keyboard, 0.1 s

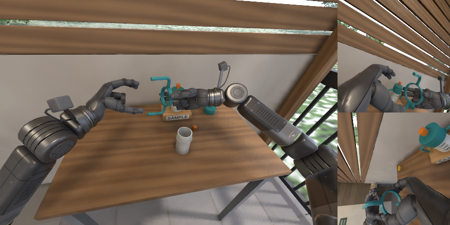R 9 230 380, -88 -16 -45, -46 51 73, 61, tips 14 9 124, 24 84 126, 6 85 125, -10 43 56, -22 41 51. L -88 217 345, 86 29 43, 29 41 -86, 79, tips 15 1 125, 24 -94 125, 6 -94 125, -10 -40 65, -21 -39 60. Camera 486, 3 62 78, 100 -5 0

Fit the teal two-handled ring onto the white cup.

R> d2 r5 s1 i3 q1 l3 x15 L> a17 f8 w8 k2 q2 j1
